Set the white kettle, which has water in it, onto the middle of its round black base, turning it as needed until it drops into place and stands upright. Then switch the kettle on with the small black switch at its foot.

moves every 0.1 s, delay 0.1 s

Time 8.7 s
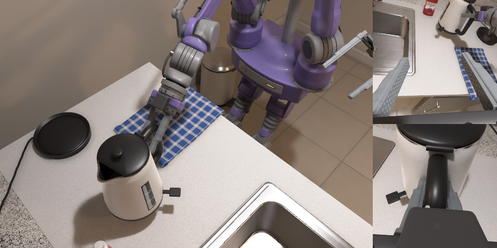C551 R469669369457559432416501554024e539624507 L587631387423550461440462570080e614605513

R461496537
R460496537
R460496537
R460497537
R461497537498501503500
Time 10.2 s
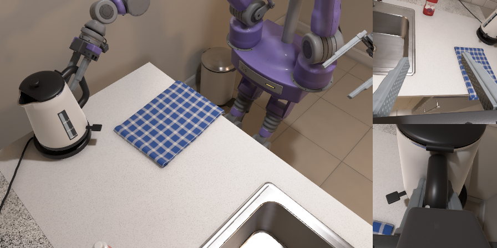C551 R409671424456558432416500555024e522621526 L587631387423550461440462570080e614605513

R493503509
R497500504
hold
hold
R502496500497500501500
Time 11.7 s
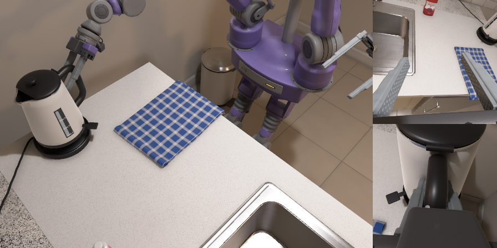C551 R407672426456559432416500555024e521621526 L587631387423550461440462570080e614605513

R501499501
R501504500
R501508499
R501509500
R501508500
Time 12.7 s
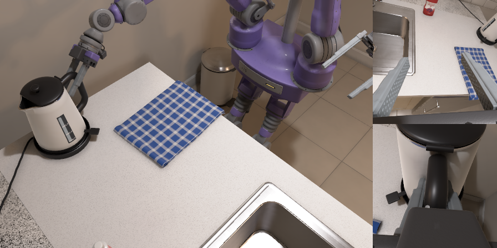C551 R407679426455558432416500555024e520622526 L587631387423550461440462570080e614605513

R500499500500500500530
hold
hold
hold
R500501499
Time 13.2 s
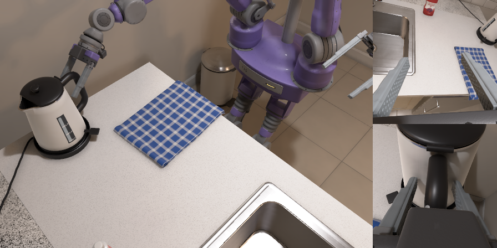C551 R407679426455558432416500555054e520622525 L587631387423550461440462570080e614605513

hold
hold
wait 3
R499501500
hold
hold
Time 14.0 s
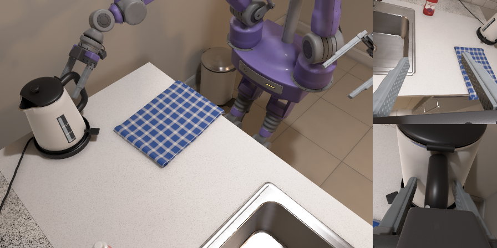C551 R407679426455558432416500555054e519623525 L587631387423550461440462570080e614605513

hold
R504500507
R509501514
R515502524
R521504530500500500491
R527507528500502499500
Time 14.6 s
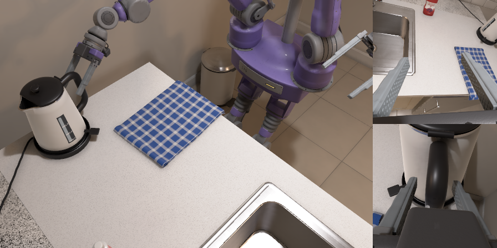C551 R412680433455558432416500555054e525616531 L587631387423550461440462570080e614605513

R531511518501504498474
R532516497503508498500
R530519478504511497482
R521519466503511497500
R510518464503510498496
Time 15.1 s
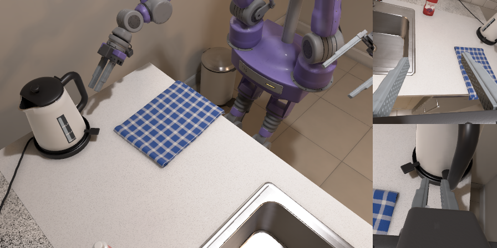C551 R428688433449562440424501565013e533613530 L587631387423550460440462570080e614605514

R500517464503509498500
R494515464502508498500
R491514465502507498500
R492513469501506498493
R494510477501504499500
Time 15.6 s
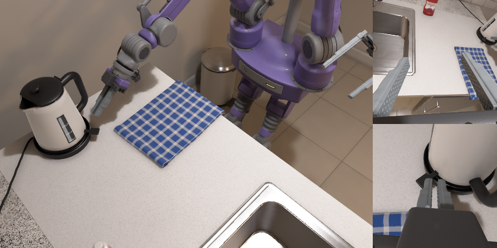C551 R426696414443566451435500576000e527623516 L587631387423550460440462570080e614605514

R496506485501503499500
R498502493
hold
R500500500
hold
R500501500
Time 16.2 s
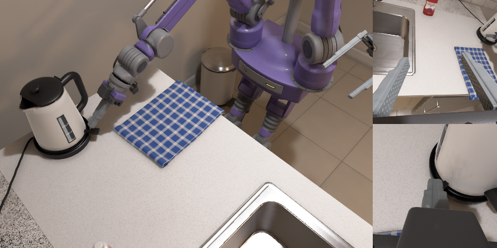C551 R425698409442567453437500578000e525626513 L587631387423550460440462570080e614605513

R501507501
R502513502
R502515501
R501513501
R500512500
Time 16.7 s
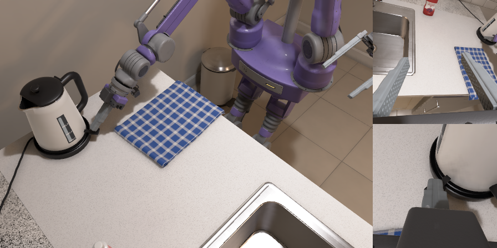C551 R425704409442567453437500578000e525627512 L587631387423550461440462570080e614605513

R500510500
R500508500
hold
R500501500
hold
R500500500
R502493501
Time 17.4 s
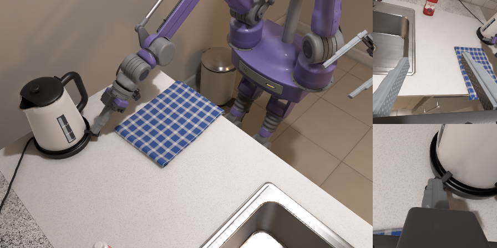C551 R425707409442567453437500578000e524628511 L587631387423550461440462570080e614605513

R504485503
R510475506
R516468509500500500510
R524466514500500500507
R531468519500500500537
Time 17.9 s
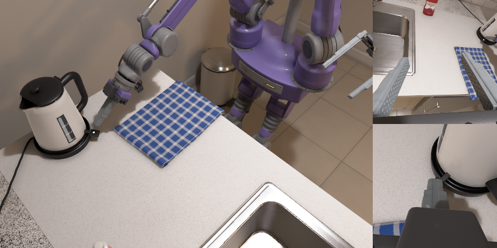C551 R431695412442567453437500578005e531620518 L587631387423550461440462570080e614605513

R536470521
R536472522500500500540
R532475520500500500540
R528479516500500500540
R520486511500500500533
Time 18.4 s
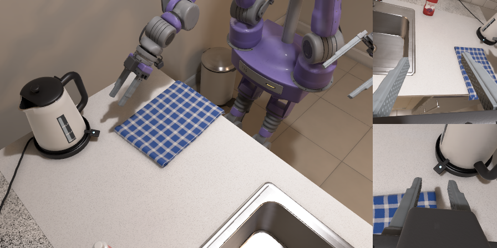C551 R448680423442567453437500578054e545608533 L587631387423550461440462570080e614605513

R513491508
R506495504
hold
hold
hold
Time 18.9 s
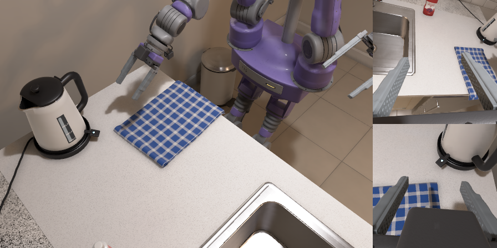C551 R453677426442567453437500578080e547606536 L587631387423550461440462570080e614605513

hold
hold
hold
hold
hold
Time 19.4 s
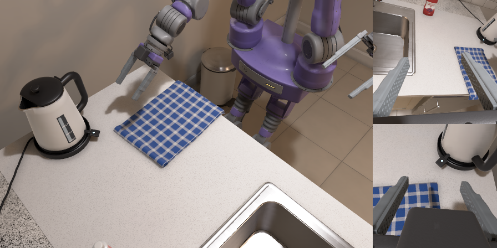C551 R453677426442567453437500578080e547606536 L587631387423550460440462570080e614605513

hold
hold
hold
hold
hold
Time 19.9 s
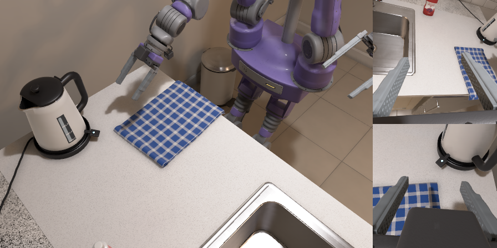C551 R453677426442567453437500578080e547606536 L587631387423550460440462570080e614605513

done
